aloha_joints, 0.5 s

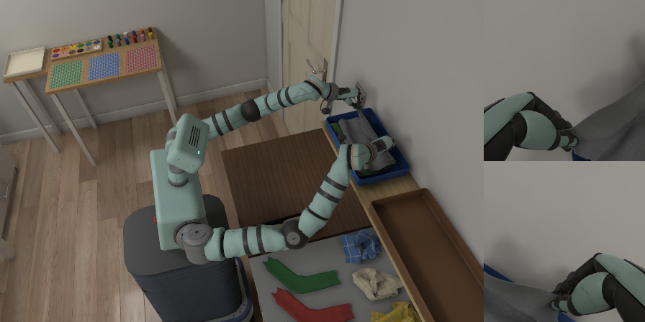R joints 100 40 -29 58 75 -76 55, 738 -127 1264, 42 39 -82, 89 0 46, 0, tips 12 35 105, 19 40 105, 3 38 106. L joints 107 29 -34 52 60 -87 61, 738 77 1259, 45 -8 -89, -89 1 -46, 0, tips 13 -37 105, 18 -44 106, 4 -37 104. Torso joints 203. Base. Camera 181 -884 2262, 8 64 -76, 97 -22 -9
[1.876, 0.502, -0.587, 0.911, 1.045, -1.518, 1.061, 0.00, 0.013, -0.037, 0.105, 0.018, -0.044, 0.106, 0.004, -0.037, 0.104, 1.745, 0.691, -0.502, 1.017, 1.302, -1.328, 0.967, 0.00, 0.012, 0.035, 0.105, 0.019, 0.040, 0.105, 0.003, 0.038, 0.106, 0.203, 0.000, 0.000, 0.000]

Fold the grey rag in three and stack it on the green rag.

[1.875, 0.492, -0.543, 0.922, 1.184, -1.722, 1.125, 0.00, 0.015, -0.061, 0.095, 0.016, -0.025, 0.097, 0.004, -0.033, 0.101, 1.737, 0.708, -0.501, 1.063, 1.434, -1.521, 1.089, 0.01, 0.015, 0.058, 0.094, 0.015, 0.025, 0.097, 0.004, 0.031, 0.101, 0.203, 0.000, 0.000, 0.000]
